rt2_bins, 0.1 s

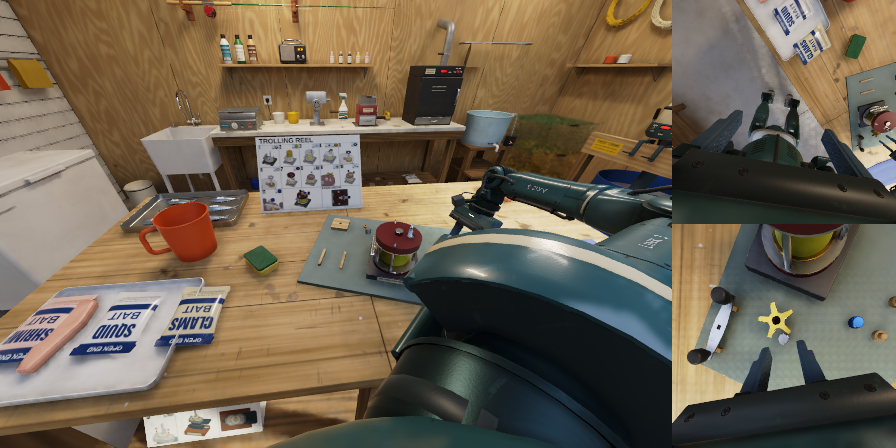R 166 -648 72, 13 31 -94, 91 -40 0, 36. L 352 19 512, 0 0 -100, 0 -100 0, 110. Base. Head -47 35. Camera 89 -65 492, 55 -60 -57, -74 -68 0

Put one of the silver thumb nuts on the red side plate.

0 128 129 123 128 128 128 172 128 128 128 128 128 128 0 128 128 128 128 128
